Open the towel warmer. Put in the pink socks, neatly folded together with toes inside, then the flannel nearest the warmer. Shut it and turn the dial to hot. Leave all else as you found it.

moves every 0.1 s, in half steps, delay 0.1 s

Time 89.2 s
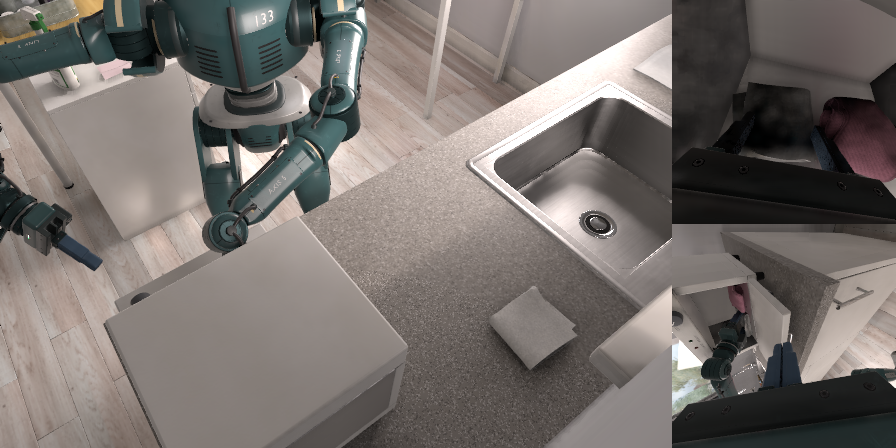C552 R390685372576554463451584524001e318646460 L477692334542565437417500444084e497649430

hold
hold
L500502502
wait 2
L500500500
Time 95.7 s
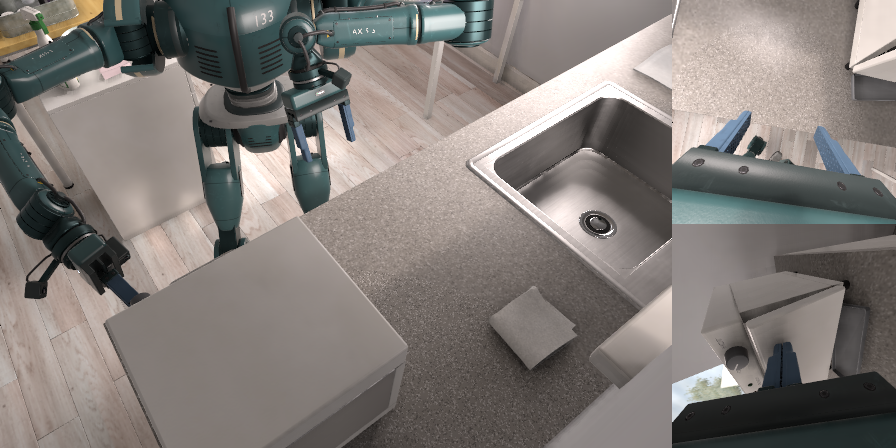C552 R426667337572537441472593524000e342638431 L495668426523591465417500445088e556621458

R511500484
R508500487498502498500
R508500489
hold
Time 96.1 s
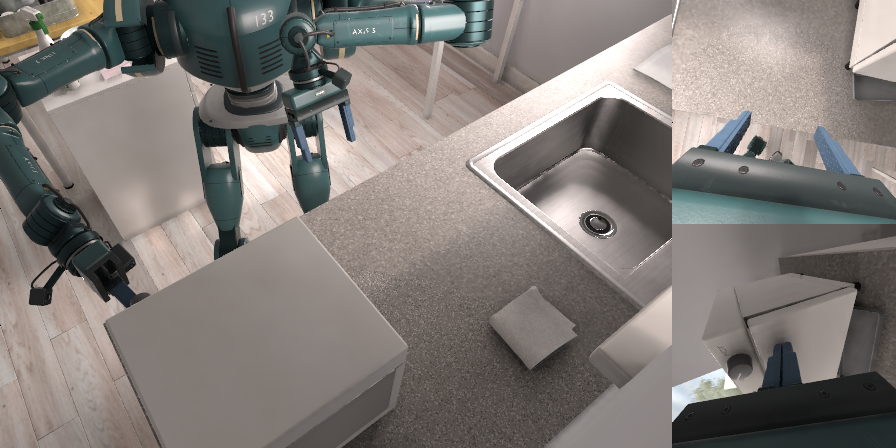C552 R428666334571534438474594523001e346639429 L495668426523591465417500445088e556621458

R502500498
hold
hold
R495498503
R490494508
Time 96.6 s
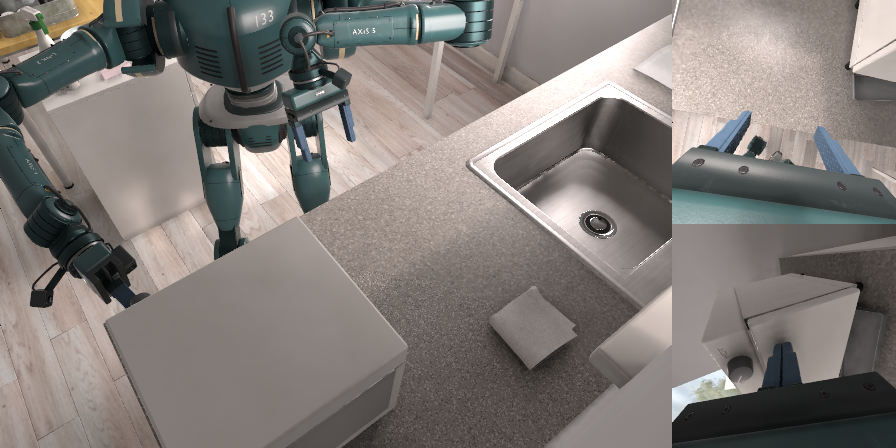C552 R428666333571534438474594523001e346639428 L495668426523591465417500445088e556621458

R483484517496502499500e481474517
R477476522492506499540e475460524
R481466523484512499540e479446527
R492462521476518498540
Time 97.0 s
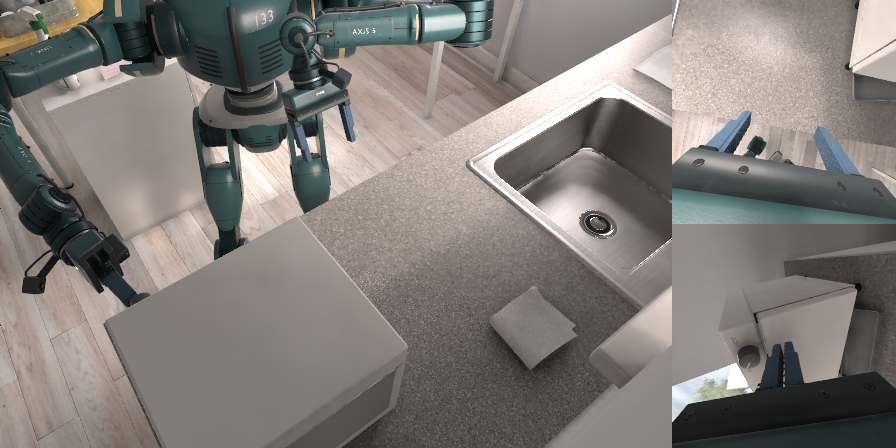C552 R424662337569531435476595520009e343635431 L495668426523591465417500445088e556621458

R501456516469522494537e519406516
R500456512465524493500e529422509
R495470505472520497500e522456504
R495480503482514497500e512482500
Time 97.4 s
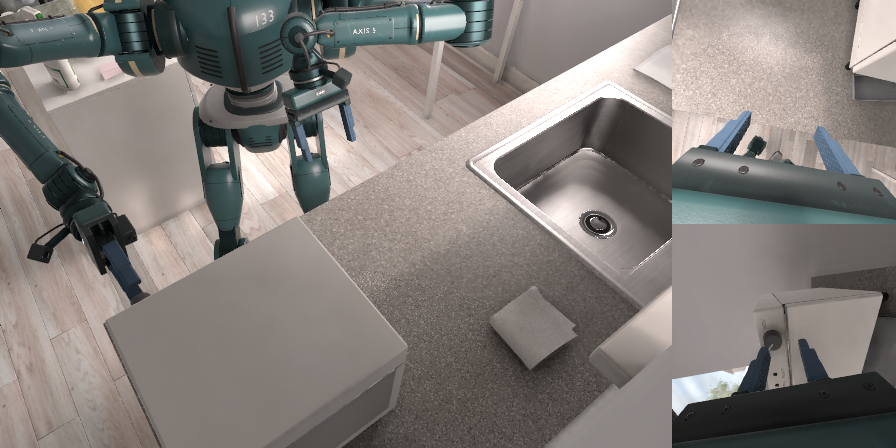C552 R424653340559512420481598501045e345618435 L495668426523591465417500445088e556621458

R498492502492506499500
hold
hold
R505498495
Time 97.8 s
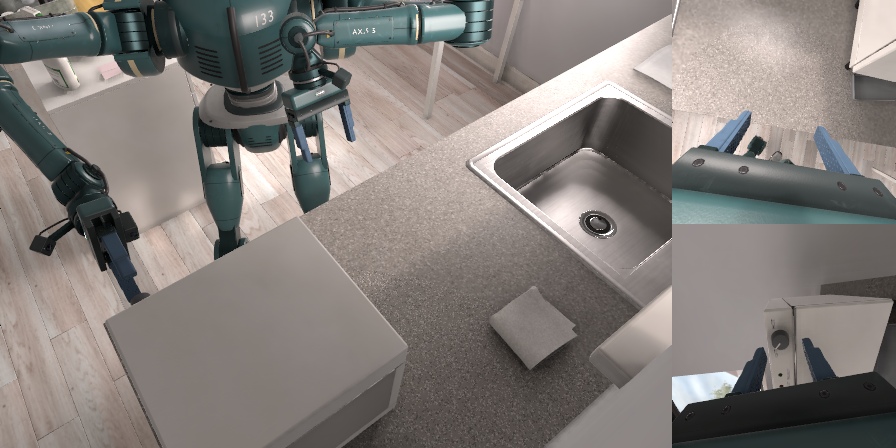C552 R424652341555507417481598496050e346616435 L495668426523591465417500445088e556621458

R508494487e506508491
R516490479e509516485
R520490471498500500500e512522482
R520492471e516520481
